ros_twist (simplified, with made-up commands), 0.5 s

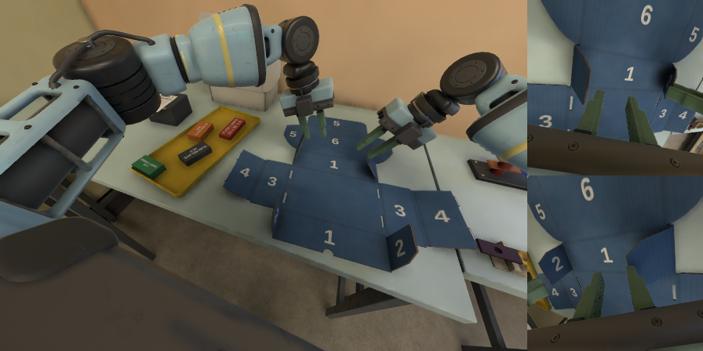R 655 -87 80, -4 47 -88, 7 -88 -48, 31. L 634 51 108, 5 -38 -92, 8 -92 38, 30. Base. Head 22 49. Camera 220 29 394, 61 24 -76, 37 -93 0

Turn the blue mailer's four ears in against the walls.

right_twist: {linear: {x: 0.018, y: -0.056, z: 0.056}, angular: {x: -0.41, y: -0.03, z: 0.00}}
right_gripper: {position: 0.030}
left_twist: {linear: {x: -0.211, y: 0.021, z: 0.002}, angular: {x: 0.38, y: -0.29, z: 0.07}}
left_gripper: {position: 0.030}
cmd_vel: {linear: {x: 0.000, y: 0.000}, angular: {z: 0.000}}
head: {pan: 0.00, tilt: 0.00}
